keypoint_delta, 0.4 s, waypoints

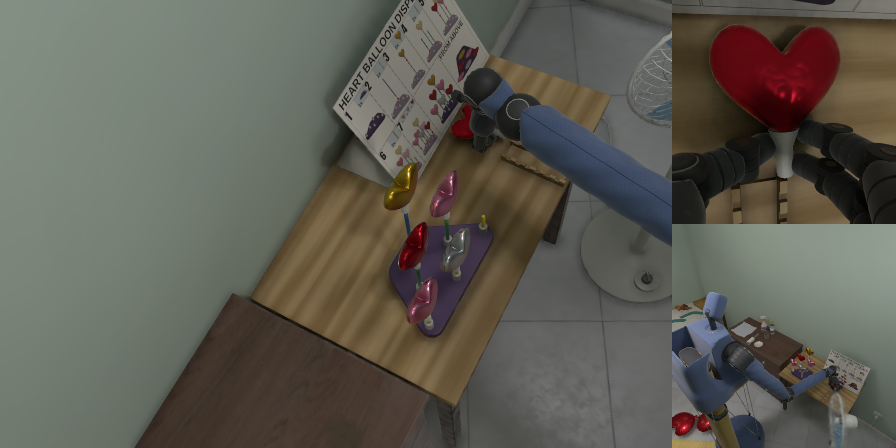R 124 1494 932, 13 97 23, 57 -26 78, 13, tips 0 -18 175, 15 19 178, -15 17 177. Base. Camera 1526, -14 89 43, 99 16 0

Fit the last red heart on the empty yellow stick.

R510454435466488542454495520t500525488i500477491m500482493 B500500500
